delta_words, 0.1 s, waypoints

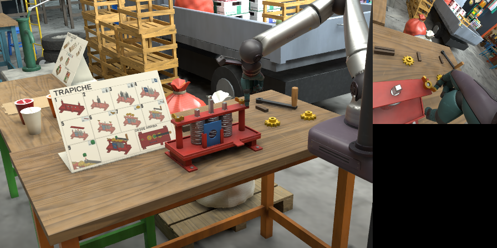R 197 527 1514, -1 100 0, 18 0 98, 27, tips 15 18 124, 15 78 125, 6 43 74, -10 40 66, -22 39 59. Base. Camera 707, -2 37 93, 100 5 0

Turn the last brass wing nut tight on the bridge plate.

R left 27 down 1 near 22 tipaway 0 close 1t500499500i500497500m500500500r500500499l501500500 B500500500
